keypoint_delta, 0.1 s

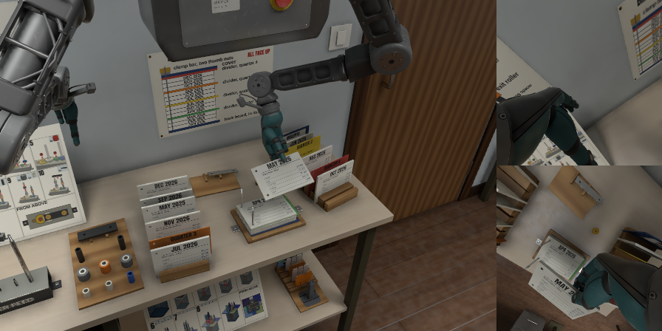R 97 732 974, 41 37 -84, -8 93 37, 0, tips 16 39 125, 24 55 125, 8 53 125, -10 43 56. L -463 620 955, 0 100 0, 39 0 -92, 96, tips 15 12 123, 21 -106 124, 4 -106 125, -13 -107 122. Base. Camera 915, 0 61 79, 100 0 0

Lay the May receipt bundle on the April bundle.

R479533504499467492502460485t502523490i498490496m498489494r500500500 L500500500 B500500500
